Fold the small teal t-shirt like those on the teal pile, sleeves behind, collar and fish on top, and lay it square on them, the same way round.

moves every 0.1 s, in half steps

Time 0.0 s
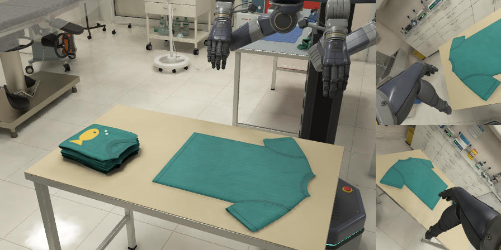C528 R529618599500600500480500402096t515488623i521606624m504606625r487607622l472604602e530627671 L605622546500600500520500598096t515512623i521394624m504394625r487393622l472396602e626624624

R502498502 L502498502
B501497498
R504498501 B502489494
B503477488
L496500501 B505466483
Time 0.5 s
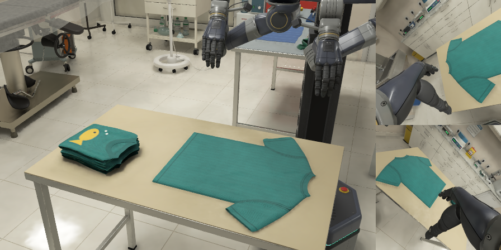C528 R522618602500600501477501403096t515488623i521606624m504606625r487607622l472604602e525627674 L597621547500600500523500597096t515512623i521394624m504394625r487393622l472396602e621624625

B506458478
B507451474
B507447472
B507446471
R503498503 B507447471
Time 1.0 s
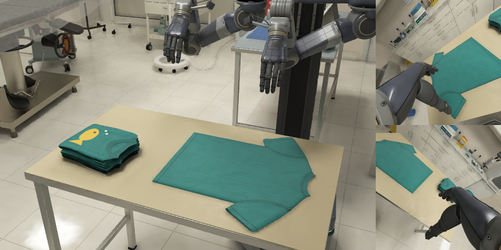C528 R488618618501600500467501405096t515488623i521606624m504606625r487607622l472604602e501627688 L556622556501600500533500594096t515512623i521394624m504394625r487393622l472396602e591624630

B507449473
B506455477
B505463481
B504473485
B502483490
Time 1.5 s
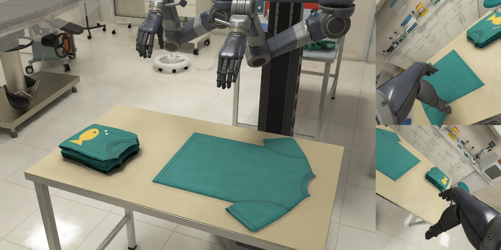C528 R464619632501600500460501408096t515488623i521606624m504606625r487607622l472604602e481627702 L528622565501600500540500592096t515512623i521394624m504394625r487393622l472396602e566624637

hold
hold
hold
hold
hold
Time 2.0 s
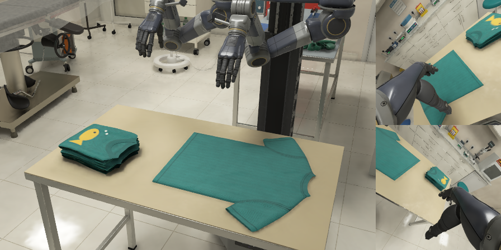C528 R465618632500600500460501408096t515488623i521606624m504606625r487607622l472604602e480627703 L528622565500600500540500592096t515512623i521394624m504394625r487393622l472396602e564624637

hold
hold
hold
R506498499t500501500i500499500m500499500r500499500 Lt500499500i500501500m500501500r500501500
R511502488t500504501i500498501l500499501 L515502499t500497501i500502501r500502500l500501501
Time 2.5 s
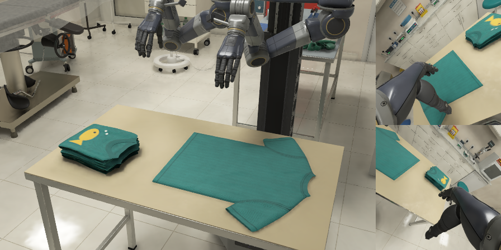C528 R464618632501600500460501408096t515489623i521605624m504606625r487606622l472604602e480627703 L528622565500600500540500592096t515511623i521395624m504394625r487394622l472396602e564624637

R518506475t500510503i500495502m500497501r500496500l500497501 L525508498t500490503i500505502m500504501r500504500l500503502
R526508465t500502501i500498501m500497500r500497500 L534512495t500497501i500502501m500504500
R530510458t500503501i500496501m500496500r500497500l500499501 L538514494t500496501i500505501r500504500
R533512452i500498500m500496500r500497500l500498501 L544516494i500502500m500504500r500504500l500503501
R536516449t500503501i500501500m500500499r500496500l500497502 L548520495t500497500i500503500m500505500r500505500l500504502
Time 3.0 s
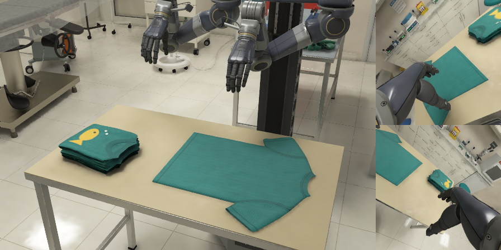C528 R470621622501600501460501408092t515494625i521600626m504601626r488602622l472602604e476627697 L536625564500600500540500592090t515505625i521401626m504399625r488399622l472399604e566628637

R541522446t500518502i500494501m500496500r500496500e483494474 L551524493i500503499r500505500l500502501
R542524442t500504500i500496500m500496500r500495500l500499501e481480483 L553526492t500494500i500503500m500504500r500505500l500502501
R542528440t500503498i500497499m500495500r500495500l501494503e479484475 L555528492t500498500i500504500m500505500r500505500l501506503
R544532440t500496498i500496499m500492500r500495500l500495502e483498457 L555532492t500494499i500508500m500508500r500505500l501507503
R545536438t500497499i500501500m500499500r500496500l500495502e487508448 L553536493t500499500i500502500m500501500r500504500l500504502
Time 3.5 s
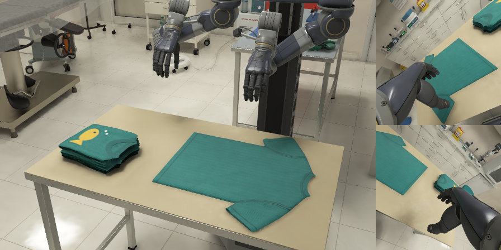C528 R482630604501600501460501408078t515502625i521594625m504594625r488594622l472594607e471625688 L552634561500600500540500592075t515498625i521409626m504409626r488408622l473407608e571636637

R545538438t500513501i500491501m500494500r500494500l500496502e490512446 L553538493t500486501i500507501m500503500r500504500l500503501
R542542440498500502500t500506500i500493500m500495500e494514445 L553540493t500497500i500504500m500505500r500505500l500504501
R542544442t500509499i500491499m500488500r500492500l500491501e498516446 L551542493t500492499i500510499m500511499r500509500l500508501
R541544444t500505499i500492499m500489500r500495500l500494501 L548542495t500496499i500507499m500512500r500511500
R541546448t500503500i500499500m500498500r500495500l500496500 L546542496t500492499i500510500m500511500r500508500l500505500e536530506
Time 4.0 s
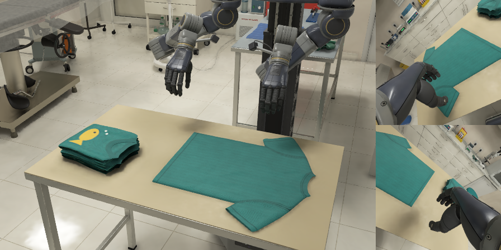C528 R493643588500600500460500408056t515512624i521583625m504582625r488585622l472585609e469628673 L565646559500600500540500592055t515489625i521418625m504419625r488419622l472416609e580646637

R538548449t501519498i500490500m500495499r500493500l500496500 L542544495t500497500i500505500m500505500r500505500l500504500e537530508
R535546453t500503500i500495500m500495500r500495500 L538544496t500497500i500505500m500504500r500504500l500505500
R533546456t500503500m500495500r500495500l500496500 L535544498t500497500l500505500
R532548460i500498500m500496501r500496500l500496500 L533544497500500502500t500496500l500503500
R528548465t501512498i500493499m500499499 L530544496t500494500i500503500m500502500
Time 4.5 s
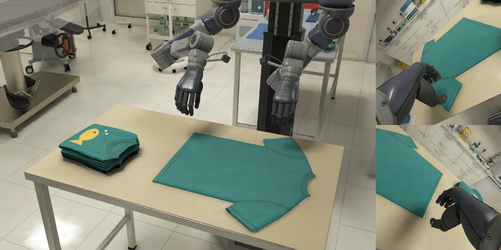C528 R502656575500600500460500408044t515518624i521577625m504577626r488577622l472579609e472633661 L574658558500600500540500592044t515483624i521424625m504425625r488424622l472422609e592655639

R526546469t500499500i500498500m500498500e513514478 L525544498t500489498i500507499m500503499
R522544474t500498500e510512482 L521540499t500499500i501500500m500499500
R517542477 L518534500i500498500m500499500
R515536481 L516530502
R513526487 L512524501e525506508
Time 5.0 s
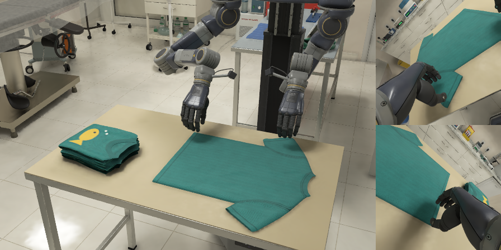C528 R507668568500600500460500408042t515519624i521575625m504576625r488576622l472578609e476638656 L579668557500600500540500592041t515481624i521425625m504425625r488424622l472422609e606661641

R508514494 L506512499t500501500e509500504
Le502500500
L502500502
R502498502
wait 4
R503496503 L503498503
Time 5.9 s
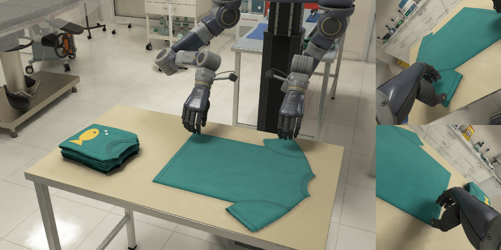C528 R507669568500600500460500408042t515519624i521575625m504576625r488576622l472578609e477638656 L579669557500600500540500592041t515481624i521425625m504425625r488424622l472422609e608661642

hold
R502498500
hold
L502500500
R502502500 L502504500
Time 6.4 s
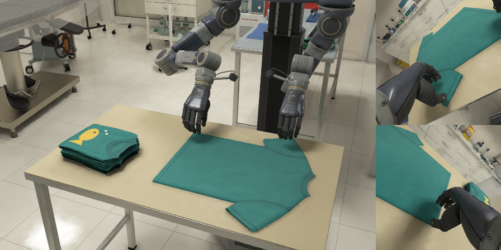C528 R507669568500600500460500408042t515519624i521575625m504576625r488576622l472578609e477638656 L580669557500600500540500592041t515481624i521425625m504425625r488424622l472422609e608661642

R502510500 L502510500
R502518500 L502518500
R500522500 L502524498
R500522500 L502524498
R500518500 L502518500
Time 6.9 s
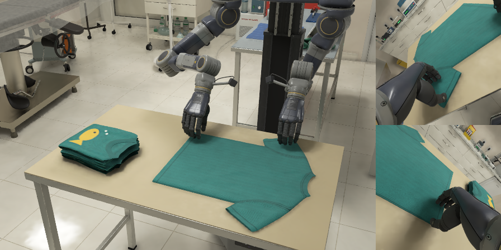C528 R507674567500600500460500409042t515519624i521575625m504576625r488576622l472578609e478640658 L580675557500600500540500592041t515481624i521425625m504425625r488424622l472422609e612662643

R500512502 L502512500
R502506502 L502506500
hold
R502498500
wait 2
R502502500 L502502502
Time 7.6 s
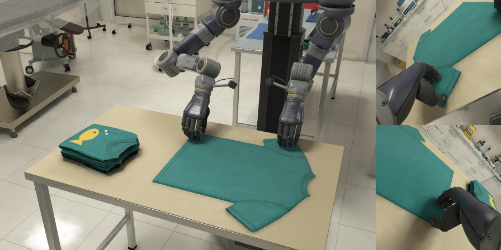C528 R507676568500600500460500408042t515519624i521575625m504576625r488576622l472578609e479641658 L580676557500600500540500592041t515481624i521425625m504425625r488424622l472422609e613662644

L502504502
hold
R502500502 L502502500
R502502502 L502502500
L502504500
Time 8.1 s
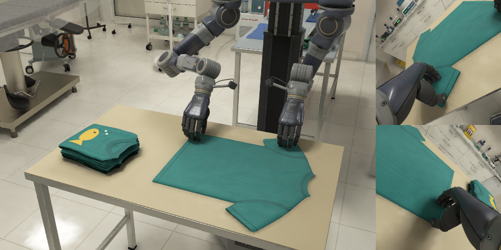C528 R507676568500600500460500408042t515519624i521575625m504576625r488576622l472578609e479641659 L580677557500600500540500592041t515481624i521425625m504425625r488424622l472422609e613662644

R502502500 L502504500
R500502500t500502500i500499500m500499500r500498500l500498500 Lt500497500i500501500r500506500l500506500
R500502498t500508499i500496499m500498499r500494500l500494500 L500504500t500491499i500504500m500502500
R500500498t500502500i500499500m500499500 L500506498t501482497i500509499m500504499
R500500498t501510498i500494499m500497499r500495500l500495500 L501504496t502473492i500514497m500508498r500503500l500502500
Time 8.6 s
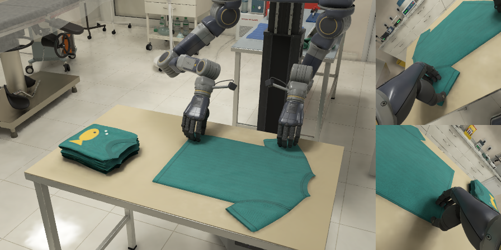C528 R507677567500600500460500408036t515523624i521573625m504574625r488572622l472573609e479642659 L580677556499600500540500592032t515474624i521428625m504427625r488430622l472428609e613662644

R500500498t502520495i500489498m500493499r500497500l500497500 L500504498t503473491i500515496m500509498r500503500l500503500
R500500498t503531489i500483496m500490498 L500504498t501485495i500510498m500507499r500505500l500505500
R500500498t503530487i499483495m500489497r500497500l500497500 L500502498t500497500m500505500r500505500l500506500
R500502498t501516493i499489497m500492498r500495500l500495500 L500502498t499506504i500501501m500502501r500505500l500505500
R500502498t500503501i500494499m500495500r500494500l500494500 L500504498t499508504i500499501r500505500l500505500
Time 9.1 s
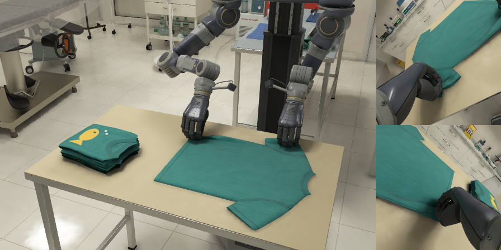C528 R507678566500600500460500409000t517550615i520560622m504562622r488567622l472569609e479642658 L579678555500600500540500592000t517454618i521442623m504437623r488436622l472434609e613662644

R500500498t500497503i500495500m500498501r500494500l500494500 Lt499509504i500498501m500500501r500504500l500504500
R501500496t499496503r500495500l500495500 L500504498i500497502
R501502496t499494503i500498500m500499501r500495500l500496500 L500506498t499508503i500495502m500498502r500499500l500499500
R500504498t500494503i500499500m500500501r500497500 L500506498t499508503i500494502m500497502r500501500l501500500
R500504498t500491504i500503501m500501501r500501500l500501500 L500506498t500503502i500497501m500498501l500501500
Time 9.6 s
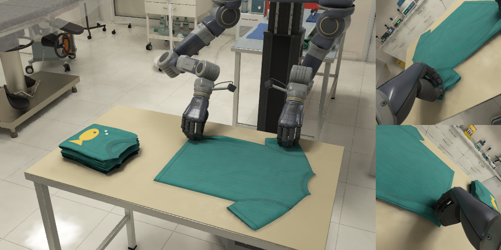C528 R506678566500600500460500408000t516545620i521556623m504559623r488559622l472561609e479642658 L579678555499600499540501592007t516461622i521440624m504438624r488439622l472437609e613662643

R500506498t499490504i500506502m500504502r500499500l500499500 L501506496t500495499i500501500m500501500
R500506498t500496502i500503501m500502501 L501506496t501488496i500505499m500503500
R500506498t500503499i500499500m500500501 L501504496t502480492i500510497m500505499r500501500l500501500
R500506498t501512496i500494499m500497500 L501504496t502483492i500509497m500505499r500502500l500501500
R498504498t503521490i500489496m500495498l501499500 L500504498t503482491i499512496m500505499l500502500
